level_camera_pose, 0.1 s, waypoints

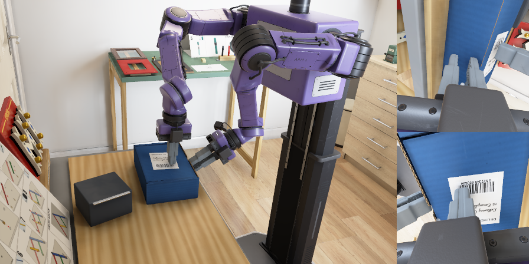R -48 578 1002, -3 100 -1, -96 -3 -29, 0. L 23 613 1038, -81 53 -25, -50 -85 -16, 16. Camera 677, 2 44 90, 100 -5 0
R488644500497600499404497471000 L506653509419553475450415484016

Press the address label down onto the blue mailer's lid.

R477645503497600499404497471000 L506653509419553475449415484016
